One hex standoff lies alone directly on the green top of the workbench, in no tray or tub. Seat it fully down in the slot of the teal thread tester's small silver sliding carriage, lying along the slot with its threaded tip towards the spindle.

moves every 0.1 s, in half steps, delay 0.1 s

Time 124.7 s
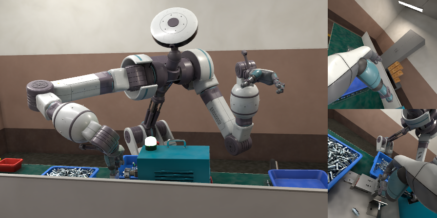C513 R439649611502599515523485596000t524546632i527572635m508556578e357568644 L596563623456524413410495544119t521513652i530370654m506370654e593660717

Rt500494501
hold
Rt500496501i500501500
hold
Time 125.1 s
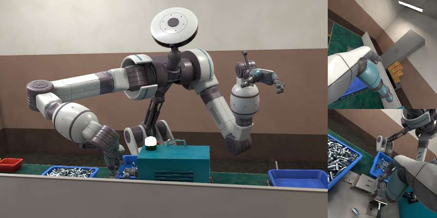C513 R439649611502599515523485596004t524541632i527574635m508556578e357568644 L596563623456524413410495544119t521513652i530370654m506370654e593660717

hold
Rt500498501
hold
Rt500499501
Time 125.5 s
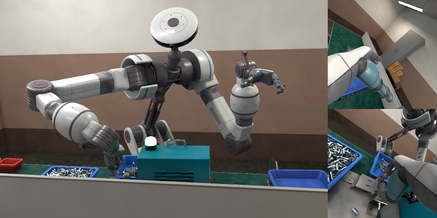C513 R439648611502599515523485596005t524540632i527575635m508556578e357568644 L596563623456524413410495544119t521513652i530370654m506370654e593660717

hold
hold
Rt500500501
hold
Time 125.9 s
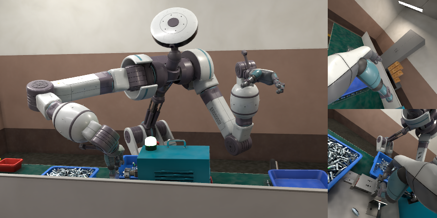C513 R439648611502599515523485596005t524540632i527575635m508556578e357568644 L596563623456524413410495544119t521513652i530370654m506370654e593660717

hold
Rt500500501
hold
hold
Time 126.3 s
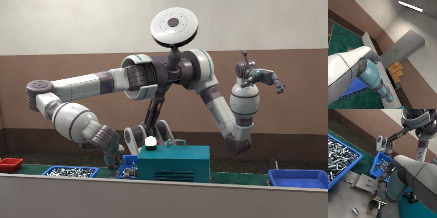C513 R439648611502599515523485596005t524540633i527575635m508556578e357568644 L596563623456524413410495544119t521513652i530370654m506370654e593660717

hold
hold
hold
hold
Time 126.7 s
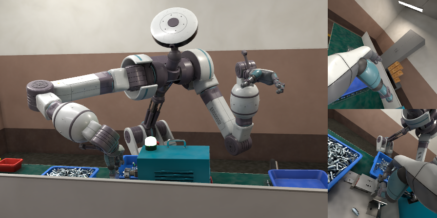C513 R439648611502599515523485596005t524540633i527575635m508556578e357568644 L596563623456524413410495544119t521513652i530370654m506370654e593660717

Rt499500501
hold
Rt499501501
Rt500500501
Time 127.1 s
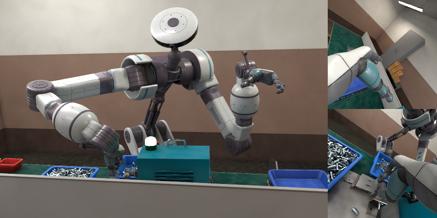C513 R439648611502599515523485596004t524541633i527575635m508556578e357568644 L596563623456524413410495544119t521513652i530370654m506370654e593660717

hold
hold
hold
hold
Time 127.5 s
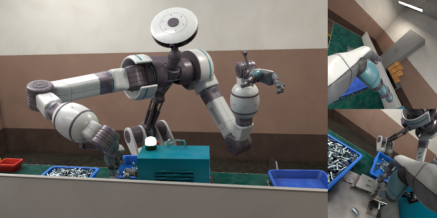C513 R439648611502599515523485596004t524541633i527575635m508556578e357568644 L596563623456524413410495544119t521513652i530370654m506370654e593660717

Rt500499500
hold
hold
hold
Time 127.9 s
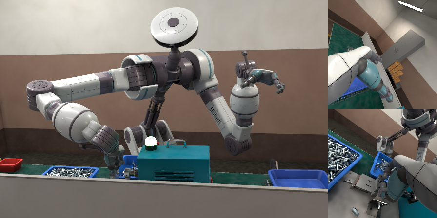C513 R439648611502599515523485596004t524541633i527575635m508556578e357568644 L596563623456524413410495544119t521513652i530370654m506370654e593660717

hold
hold
hold
R500492500t501497501i500502500m500499502
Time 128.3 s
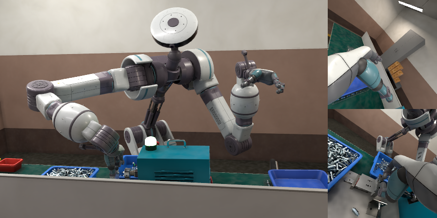C513 R439648611502599515523485596004t524541633i527575635m508556578e357568644 L596563623456524413410495544119t521513652i530370654m506370654e593660717

R499480502499500497500m500499507
R499462504498500493500t500494500i499505500m500498509
R497444507497500490500t500492501i499508500m500499509
R498424512495500485500t500490501i499510500m500500507
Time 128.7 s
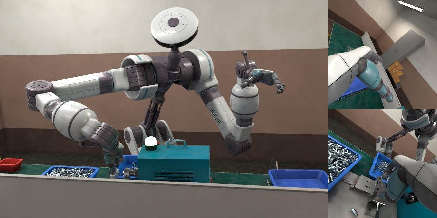C513 R439645611504599514522485596008t525538633i527578635m508554584e355568646 L596564622456524413410495544119t521513652i530370654m506370654e593660717

R500412517493500480500t500491500i499509500m500501505
R498414523491500478500i499506500m500501503e472530558
R497424525493500478500
R499442521494500483500m500500501
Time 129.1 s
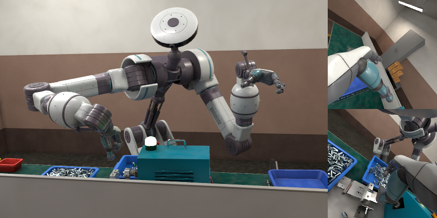C513 R439628614516598509521488597024t524527634i525589635m508554592e350572656 L596563623456524413410495544119t521513652i530370654m506370654e593660717

R501458515496500488500
R501478509498500493500
hold
hold
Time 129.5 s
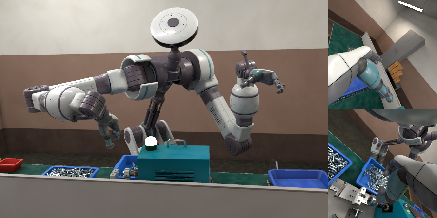C513 R440619617526597505520490597025t524527633i525590635m508554593e347575663 L596563623456524413410495544119t521513652i530370654m506370654e593660717

hold
hold
hold
hold
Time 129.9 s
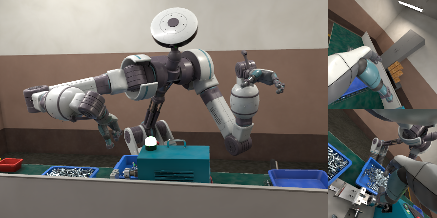C513 R440619617526596505520489597025t524527633i525590635m508554593e347575663 L595563623456524413410495544119t521513652i530370654m506370654e593660717

hold
hold
hold
hold
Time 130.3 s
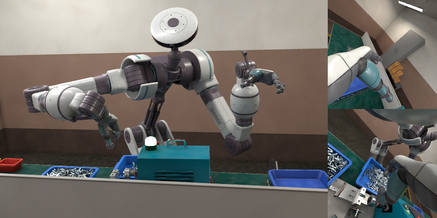C513 R440619617526596506520489597025t524527633i525590635m508554593e347575663 L596563623456524413410495544119t521513652i530370654m506370654e593660717

hold
hold
hold
hold
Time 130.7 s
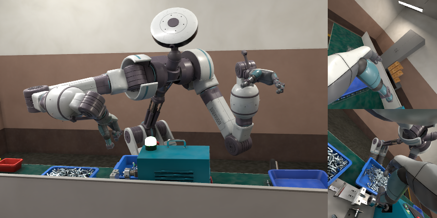C513 R440619617526596506520489597025t524527633i525590635m508554593e347575663 L596563623456524413410495544119t521513652i530370654m506370654e593660717

hold
hold
hold
hold
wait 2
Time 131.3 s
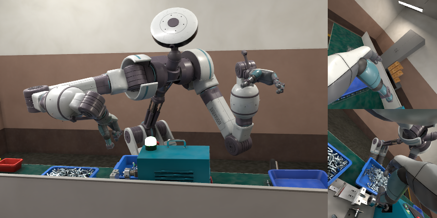C513 R440619617526596506520489597025t524527633i525590635m508554593e347575663 L596563623456524413410495544119t521513652i530370654m506370654e593660717

done
